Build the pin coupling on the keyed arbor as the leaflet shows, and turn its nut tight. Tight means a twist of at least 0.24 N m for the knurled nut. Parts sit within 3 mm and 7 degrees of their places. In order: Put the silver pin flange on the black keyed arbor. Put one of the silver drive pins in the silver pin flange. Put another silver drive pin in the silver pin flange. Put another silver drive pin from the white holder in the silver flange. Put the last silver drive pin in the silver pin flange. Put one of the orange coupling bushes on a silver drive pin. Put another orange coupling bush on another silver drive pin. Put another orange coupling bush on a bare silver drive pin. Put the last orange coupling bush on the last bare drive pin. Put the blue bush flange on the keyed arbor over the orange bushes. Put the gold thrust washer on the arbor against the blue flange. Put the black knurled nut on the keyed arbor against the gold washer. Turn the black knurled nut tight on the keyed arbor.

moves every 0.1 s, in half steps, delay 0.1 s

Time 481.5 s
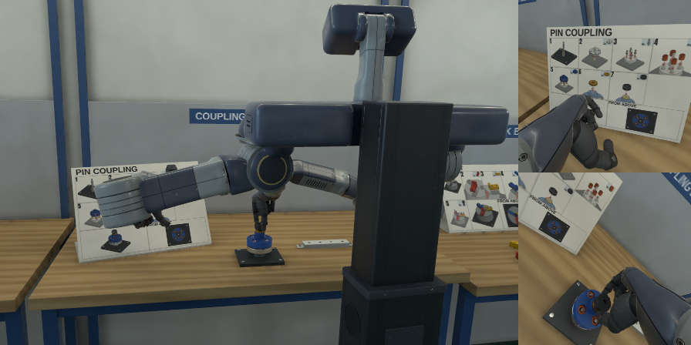C512 R506613573499600502473498596015t509526623i516567626m506545563r490544556l478542551e588583567 L428613567531584545583500444027t516482606i516424608m506457574r490460566l478461560e440562451

Rt513527491i502472489
Rt514528490i502470488
Rt514529490
Rt515529490
hold
Rt516529490
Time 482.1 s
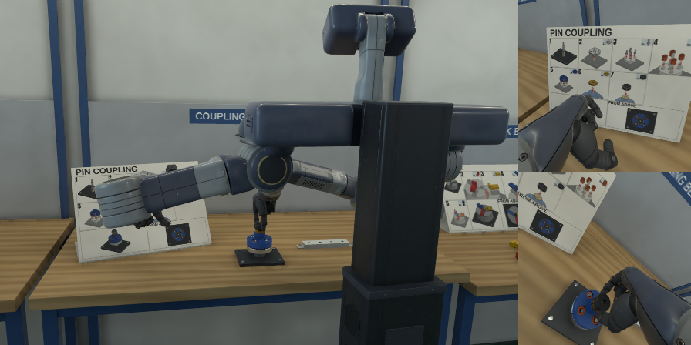C512 R507613573499600503476497597015t509526623i518567626m506545563r490544556l478542551e587583567 L428613567531584545583500444027t516482606i516424608m506457574r490460566l478461560e440562450

R506498497498516498500
R506498497498548500500
R503498495500556500500e446492481
R503498495500534498500t516529489i501472488
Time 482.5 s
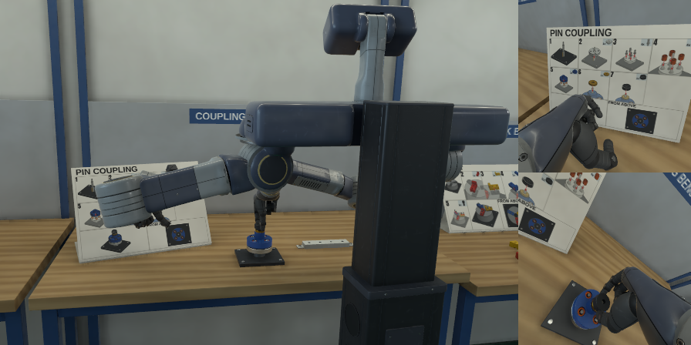C512 R507613573499600502491498600015t510525624i518566626m506545563r490544556l478542551e583583565 L428613567531584545583500444027t516482606i516424608m506457574r490460566l478461560e440562450

R505498495
Rt518531488i497468485
Rt515534486i488467482
Rt516534485i493465481
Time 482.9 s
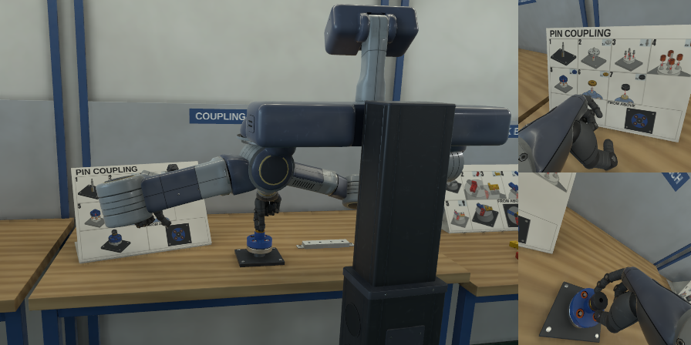C512 R508613573500600503506497600013t513526624i529564625m506545563r490544556l478542551e579582564 L429613567531584545583500444027t516482606i516424608m506457574r490460566l478461560e440562451

Rt519534486i501467485
Rt520533487i502470487
Rt519531489i502472489
R501498494498516500500t517528490i503475491
